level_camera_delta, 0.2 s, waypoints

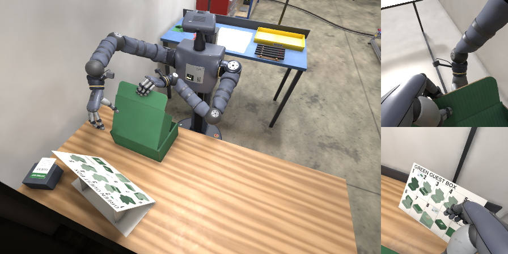R -356 644 585, 36 93 -11, -41 5 -91, 90, tips 15 -6 124, 21 100 126, 4 99 125, -13 100 121, -27 97 106. L -247 621 754, -70 37 -61, 17 92 36, 0, tips 15 -37 123, 18 -51 125, 4 -49 124, -12 -47 121, -28 -50 109. Base. Camera 962, 2 76 65, 100 -2 0

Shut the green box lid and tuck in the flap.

R500500500500500500501t500499500m500500500r500500500l500502499 L501500501500500501500t503471487i502515493m501506496r500503498l500500500 B500500500
